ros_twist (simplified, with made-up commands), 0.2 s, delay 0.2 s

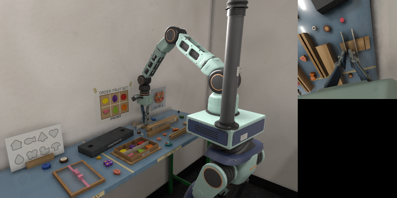R 562 59 840, 0 0 -100, 99 16 0, 11. Base. Camera -496 819 1333, 77 -58 -25, -60 -80 -1

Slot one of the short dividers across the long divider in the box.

twist: {linear: {x: -0.001, y: -0.001, z: 0.049}, angular: {x: 0.00, y: 0.00, z: 0.00}}
gripper: {position: 0.000}
cmd_vel: {linear: {x: 0.000, y: 0.000}, angular: {z: 0.00}}
